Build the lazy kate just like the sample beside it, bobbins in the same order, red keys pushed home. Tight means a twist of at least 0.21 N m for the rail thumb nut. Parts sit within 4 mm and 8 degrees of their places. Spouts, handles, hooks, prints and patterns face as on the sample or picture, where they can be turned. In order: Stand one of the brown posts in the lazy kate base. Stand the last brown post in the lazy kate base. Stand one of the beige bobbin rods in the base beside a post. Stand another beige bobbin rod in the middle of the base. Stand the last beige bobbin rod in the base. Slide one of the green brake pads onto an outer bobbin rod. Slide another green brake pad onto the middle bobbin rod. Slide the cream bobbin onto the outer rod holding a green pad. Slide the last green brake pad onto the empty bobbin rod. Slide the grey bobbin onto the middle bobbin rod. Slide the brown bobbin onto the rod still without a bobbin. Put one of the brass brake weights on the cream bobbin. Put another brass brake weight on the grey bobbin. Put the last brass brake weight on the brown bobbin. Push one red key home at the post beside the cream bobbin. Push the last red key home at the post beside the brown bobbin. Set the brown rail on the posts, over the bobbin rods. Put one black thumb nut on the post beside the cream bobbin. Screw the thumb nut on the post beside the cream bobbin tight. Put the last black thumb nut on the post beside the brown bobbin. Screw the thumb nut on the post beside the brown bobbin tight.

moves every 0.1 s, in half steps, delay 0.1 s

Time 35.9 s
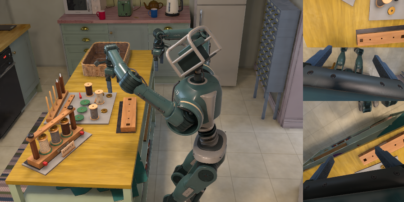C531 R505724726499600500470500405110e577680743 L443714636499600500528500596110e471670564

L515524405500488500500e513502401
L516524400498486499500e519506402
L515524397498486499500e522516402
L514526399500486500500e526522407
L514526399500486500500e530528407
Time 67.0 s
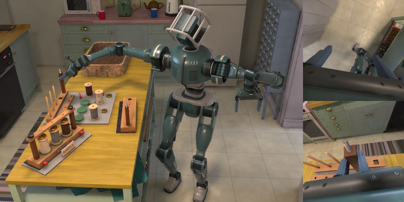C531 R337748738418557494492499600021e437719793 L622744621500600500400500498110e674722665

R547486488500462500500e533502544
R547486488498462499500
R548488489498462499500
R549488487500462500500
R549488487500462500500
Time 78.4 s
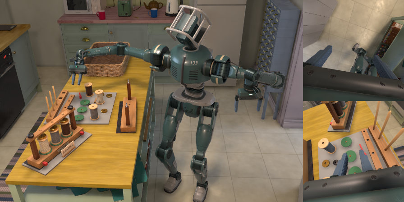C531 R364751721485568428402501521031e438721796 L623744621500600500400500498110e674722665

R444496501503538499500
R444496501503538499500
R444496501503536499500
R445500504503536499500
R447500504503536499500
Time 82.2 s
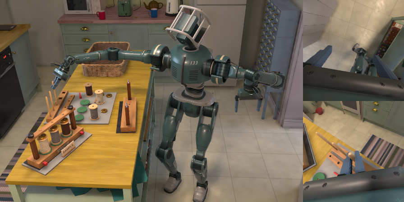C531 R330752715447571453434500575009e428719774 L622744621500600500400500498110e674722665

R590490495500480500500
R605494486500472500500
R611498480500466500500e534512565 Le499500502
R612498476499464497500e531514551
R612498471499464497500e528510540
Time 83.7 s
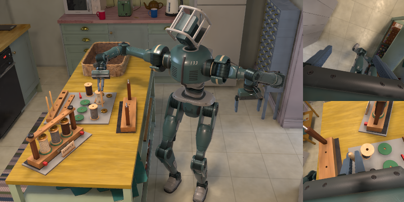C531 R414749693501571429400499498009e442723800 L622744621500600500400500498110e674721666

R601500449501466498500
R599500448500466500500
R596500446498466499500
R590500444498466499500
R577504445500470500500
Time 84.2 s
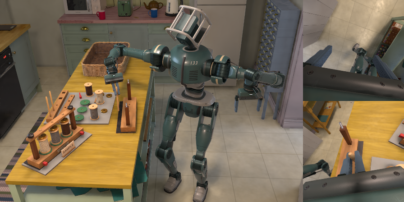C531 R442748678524570433406499466009e434720789 L622744621500600500400500498110e674721666

R559506455500478500500
R538506468500484500500
R518504483
R506502494
hold
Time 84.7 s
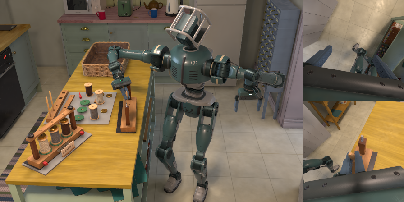C531 R456750667536570439414499448009e428718775 L622744621500600500400500498110e674721666

R499500502
hold
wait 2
R497500501
hold
hold
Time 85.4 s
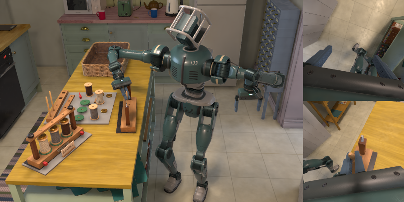C531 R456750668536570439414499448009e428718776 L622744621500600500400500498110e674721666

hold
R500502500
R500506500
R500510500
R500512500498498499500
R500512500
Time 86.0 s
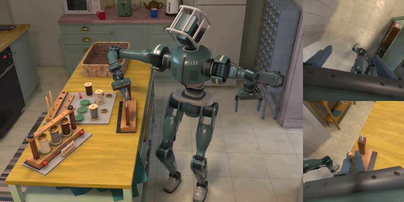C531 R456752668537570439415499448009e429719776 L622744621500600500400500498110e674721666

R500510500
R502510501
R502510501
R500510500
R498510499
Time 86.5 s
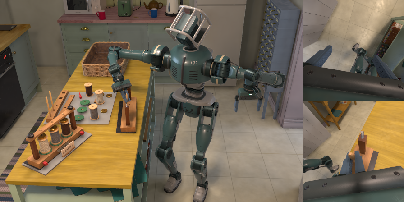C531 R456754668537570439415499448009e429719776 L622744621500600500400500498110e674721666

R500512500
R500512500
R500512500
R500510500
R500510500
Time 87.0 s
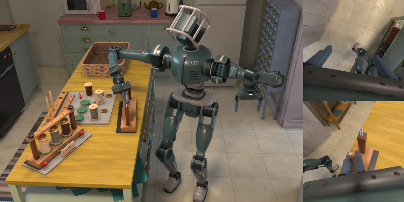C531 R456758668537570439415499448009e429719776 L622744621500600500400500498110e674721666

R500510500
R500512500
R500512500
R500510500
R500510500
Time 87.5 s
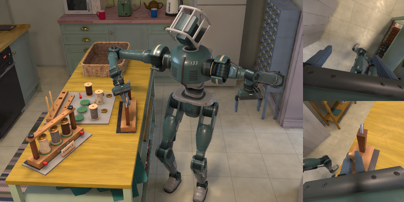C531 R456761668537570439415500448009e429720776 L622744621500600500400500498110e674721666

R500510500
R500510500
R500508500
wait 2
R498500499
hold
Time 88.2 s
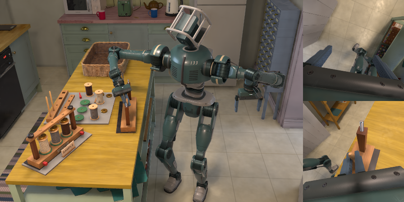C531 R456762668537570439415499448009e429720776 L623744621500600500400500498110e674721666

hold
R500500500
R500500500500500500517
hold
hold
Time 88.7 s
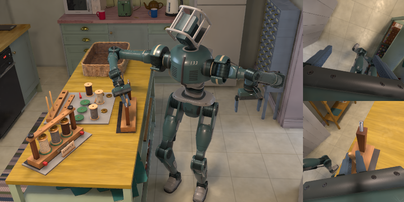C531 R456762668537570439415500448017e429720776 L622744621500600500400500498110e674721666

hold
R498496506
R488482521
R481468533
R479462536
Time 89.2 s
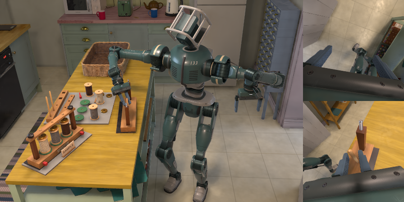C531 R454758672537570439415500448026e430720781 L622744621500600500400500498110e674721666

R472464532501502498500
R456476526501508498500
R442488519498514499500
R434494514498524499500
R432496513498532499500
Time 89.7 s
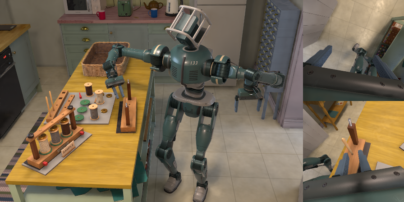C531 R442753678533569436411500455026e433720787 L622744621500600500400500498110e674721666

R430498511496534499500
R428500510496536499500
R428500510496538499500
R428498510496538499500
R427498512497536501500
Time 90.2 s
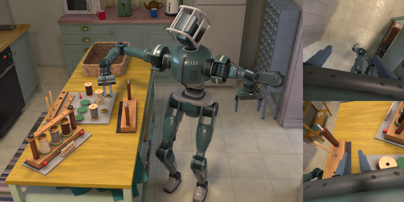C531 R421752682507566425400500491026e438719795 L622744621500600500400500498110e674721666

R427498512497536501505e507504512
R429498513496538499500e505504511
R429498513494538501500e503500507
R428498515496536502500e499498504
R428500515496536502500e497498498
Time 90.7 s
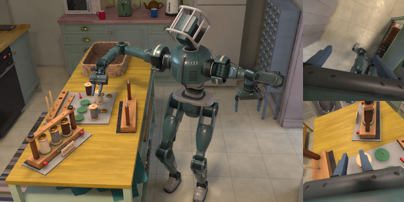C531 R402751685483563425403500523031e439720797 L622744621500600500400500498110e674722665

R428500515496538502500e496498495
R430500516496538502500e494498491
R430498516496536502500e491500492
R429500518496536502500e490502486
R430500519498538503500
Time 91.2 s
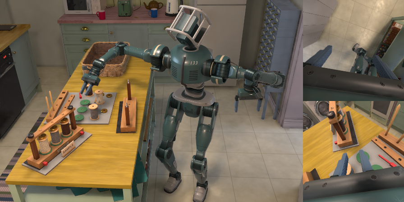C531 R380751690454560435419500558031e437720794 L622744621500600500400500498110e674721666

R430500519498538503500
R429498518496538502500
R429500520496538502500
R431500521498538503500
R432500520499536504500
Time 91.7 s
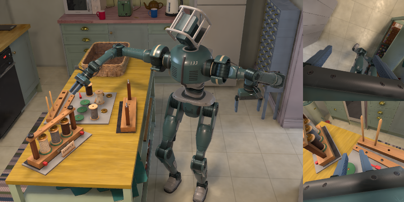C531 R363751695434557452441501581031e434720789 L622744621500600500400500498110e674721666

R432502520499536504500
R432504520498536503500
R437504519498534503500
R447506515499530504500
R460508510501524503500
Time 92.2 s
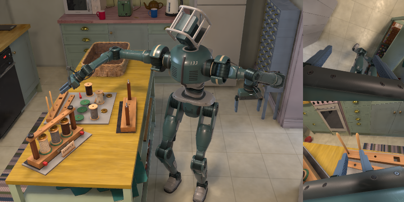C531 R344752700419554476471501596031e429721778 L622744621500600500400500498110e674721666

R475508505499516502500
hold
R497500501
hold
hold
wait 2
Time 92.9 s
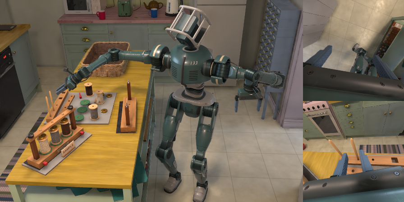C531 R340753701417553483481501598031e427721772 L622744621500600500400500498110e674721666

R503500499
hold
hold
R479510498502500501500e494496487
R460520495e491498470
R449528493503500499500
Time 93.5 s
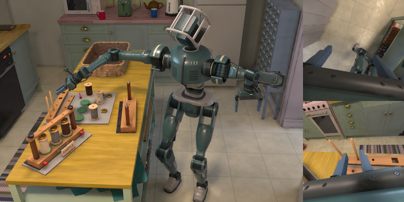C531 R337755701417553484481500598031e427721769 L623744621500600500400500498110e674721666

R448530492
R457526493
R468520493
R483512496
hold
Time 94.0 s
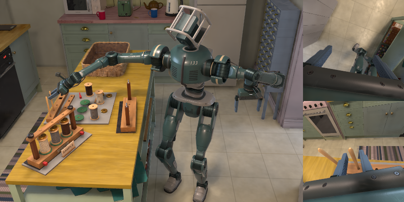C531 R326761699417553484481499598031e425723760 L622744621500600500400500498110e674721666

R501498503499500502500
hold
R500500500
hold
hold
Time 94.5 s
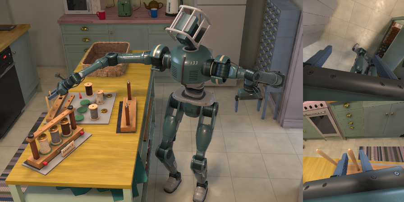C531 R325761699416553484481499598031e425723759 L622744621500600500400500498110e674721666

R500500500500500500469
hold
hold
hold
hold
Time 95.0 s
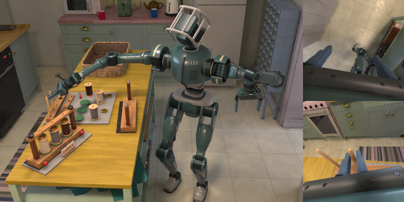C531 R325761699416553484481499598011e425723759 L622744621500600500400500498110e674721666

hold
hold
hold
R500476500
R500454500
R505450503
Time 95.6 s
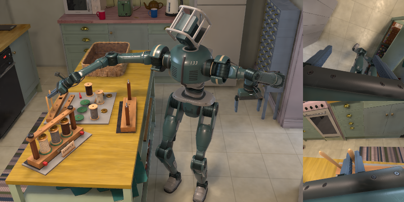C531 R325758699416553484481499598008e425723760 L622744621500600500400500498110e674721666

R511460505
R533474512500494500500
R556484517500486500500
R572490519500478500500
R578496513498470499500
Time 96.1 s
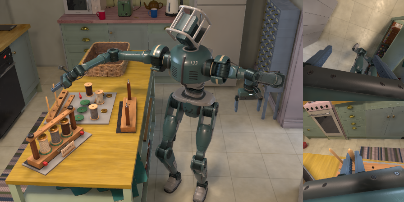C531 R334750702418552478474499597008e427720770 L622744621500600500400500498110e674721666

R581498508498464499500
R582498503500462500500
R583498502501462498500
R583500502501462498500
R584500500500462500500e536502558
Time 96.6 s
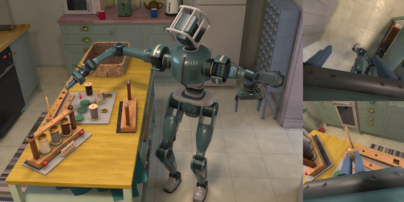C531 R357749704430553452444499583008e435719791 L622744621500600500400500498110e674721666

R583498497498462499500e535504549
R584498496498462499500e535502542
R585500494500462500500e532500538
R586498492500462500500
R584498493500462500500
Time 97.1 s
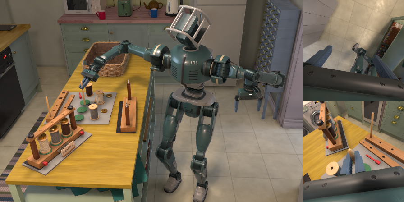C531 R380748703450552431418499558008e445720805 L622744621500600500400500498110e674721666

R584498493500462500500
R585498491498462499500
R586498490499462497500e517518514
R584498488501462498500
R585498487500462500500
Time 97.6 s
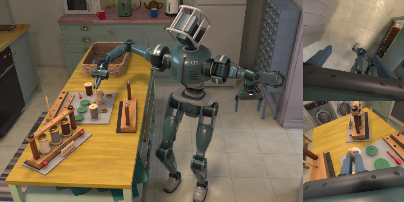C531 R406747701481553417403500522008e453722812 L622744621500600500400500498110e674721666

R585498487500462500500
R585498487500462500500
R584500486500464500500e498516496
R582500485500464500500e493516493
R583500483500464500500
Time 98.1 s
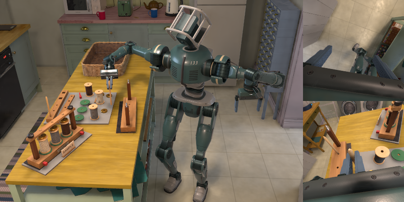C531 R427747697508553415400499491008e454725812 L622744621500600500400500498110e674721666

R583500480500464500500
R579500478500462500500
R575502477499464497500
R568504477499470497500
R551506481500476500500
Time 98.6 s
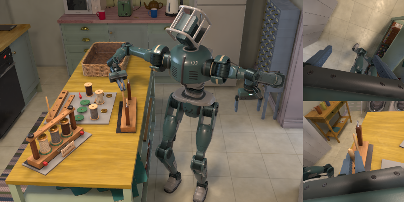C531 R451747691538552424411500455008e447725806 L622744621500600500400500498110e674721666

R533508486500482500500
R515506491
R504502498500498500500
hold
hold
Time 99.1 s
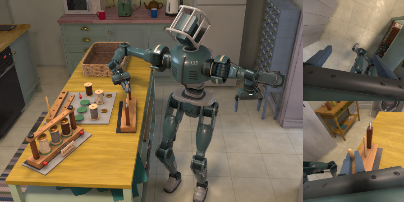C531 R456749689544552427415500448008e444724803 L622744621500600500400500498110e674721666

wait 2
R500502500
R500506500
R500510500
R498510499
R498510499
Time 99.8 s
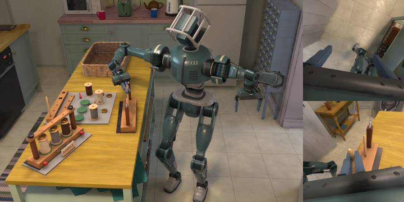C531 R456750689544552427415500448008e444724803 L622744621500600500400500498110e674721666

R500510500
R499512502e502506501
R499512502e502506501
R500510500e500502500
R500510500e499502497
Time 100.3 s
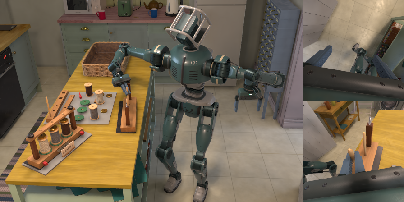C531 R455753689544552427415500448008e444725803 L622744621500600500400500498110e674721666

R500510500
R500510500
R500512500
R500512500
R500510500
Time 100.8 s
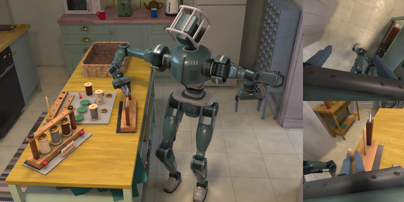C531 R456756689544552427415500448008e444725803 L622744621500600500400500498110e674721666

R500510500
R500510500
R500510500
R500512500
R500512500
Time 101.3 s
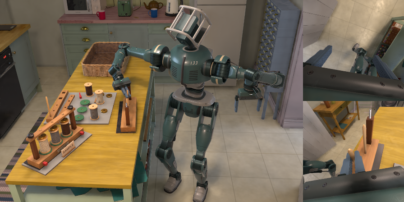C531 R456759689544552427415500448008e444725803 L622744621500600500400500498110e674721666

R500510500
R500510500
R500508500
hold
hold
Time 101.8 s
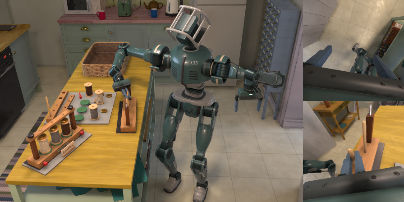C531 R456761689544552427415500448008e444724802 L623744621500600500400500498110e674721666

hold
hold
R500500500
hold
hold
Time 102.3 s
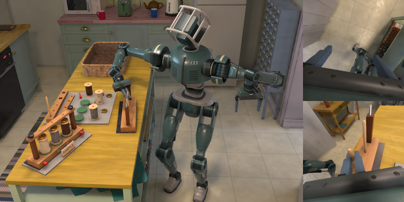C531 R456761689544552427415500448008e444724802 L622744621500600500400500498110e674721666

hold
R500500500500500500518
hold
hold
hold
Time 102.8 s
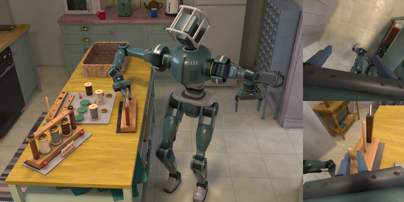C531 R456761689544552427415500448022e444724802 L622744621500600500400500498110e674721666

hold
hold
R496496507
R483484525
R476474539
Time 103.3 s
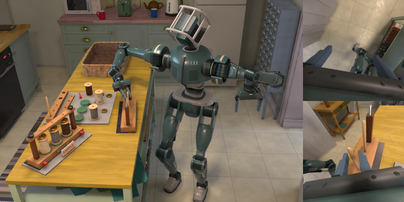C531 R455761690544552427415500448026e444724803 L622744621500600500400500498110e674721666

R474470543
R470474535
R457482517500504500500
R446488502500512500500
R436494491500522500500
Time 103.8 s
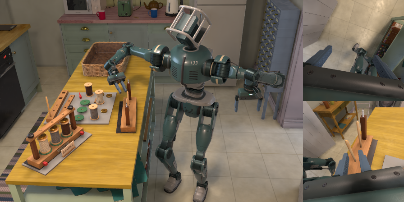C531 R443754698541552425412500452026e450726809 L622744621500600500400500498110e674721666

R431496485500530500500e498504499
R427496483500536500500
R426498485500538500500
R428498486500538500500
R428498486500538500500
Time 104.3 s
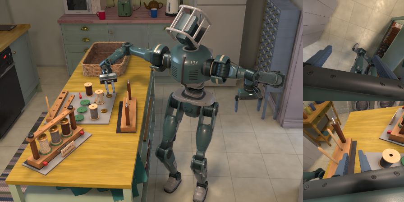C531 R425753695518552417402500479026e449725808 L622744621500600500400500498110e674721666

R428498486500538500500
R428498486502538501505
R428496486502536501500
R429496487499536502500
R427498488499538502500e482492481
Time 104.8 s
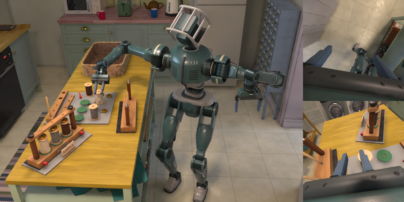C531 R403752690484552416402499518031e445720804 L622744621500600500400500498110e674721666

R427498490500538500500
R427498490500538500500
R427498490500538500500
R429498491500538500500
R429498491500538500500
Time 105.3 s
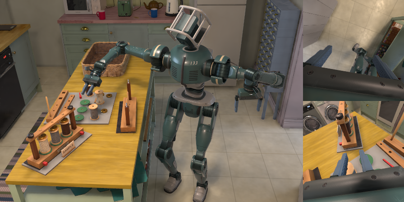C531 R385751688459552425412499548031e440719798 L622744621500600500400500498110e674721666

R428498493500538500500
R428498493500540500500
R430498494500540500500
R430498494500538500500
R431500495500536500500
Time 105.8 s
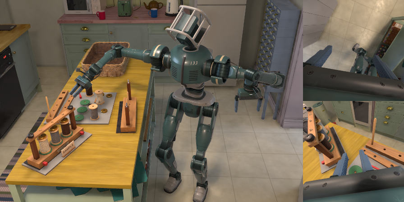C531 R365751685435552445435500576031e432720786 L622744621500600500400500498110e674721666

R431500495500538500500
R433500496500538500500
R436502496502536501500e480498432
R438504495502534501500e482496429
R446504495500530500500
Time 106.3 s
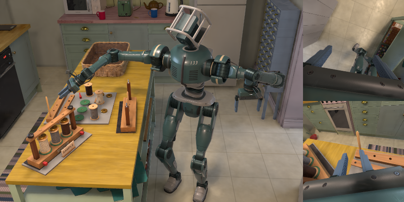C531 R345751684419552473468499595031e426721764 L622744621500600500400500498110e674721666

R461508498500524500500
R474508500500516500500
hold
hold
hold
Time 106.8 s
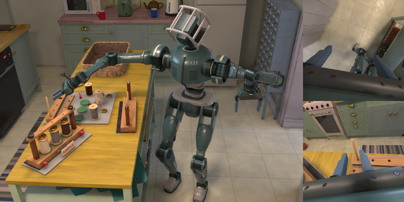C531 R339753684417553483480500598031e425721756 L622744621500600500400500498110e674721666

R482510498
R462522496500502500500
R449532493
R449532490
R457526493
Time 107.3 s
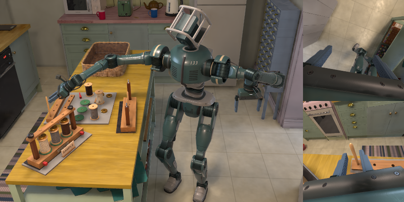C531 R329759682417553484481500598031e425724747 L622744621500600500400500498110e674721666

R470518495
R483508496
hold
hold
hold
R500502500500500500469
